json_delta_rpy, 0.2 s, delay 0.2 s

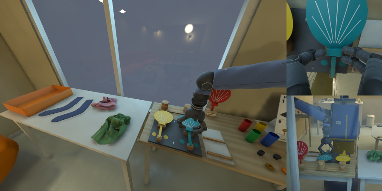R 664 -112 56, 0 0 -100, 3 -100 0, 44, tips 0 -35 158, 15 32 159, -15 32 159. Camera 141 27 579, 81 30 -50, 34 -94 0

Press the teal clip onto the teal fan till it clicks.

{"arm": {"position": {"x": 0.6, "y": 0.0, "z": 5.2}, "grip": 0.31}}
